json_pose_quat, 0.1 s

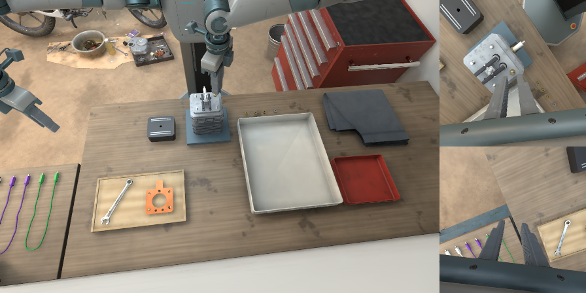R 558 -511 227, 0 0 -100, 52 85 0, 33. L 457 22 216, 0 0 -100, -86 50 0, 18. Base. Camera 973 -44 813, -43 7 -90, 12 99 2
{"right": {"position": [0.558, -0.511, 0.227], "rotation": [0.001, -0.270, -0.963, 0.000], "gripper": 0.033}, "left": {"position": [0.457, 0.022, 0.216], "rotation": [0.002, -0.498, 0.867, 0.001], "gripper": 0.018}, "base": [0.000, 0.000, 0.000]}

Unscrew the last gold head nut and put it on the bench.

{"right": {"position": [0.559, -0.511, 0.227], "rotation": [0.000, -0.270, -0.963, 0.001]}, "left": {"position": [0.457, 0.023, 0.194], "rotation": [-0.001, -0.502, 0.865, -0.002]}}
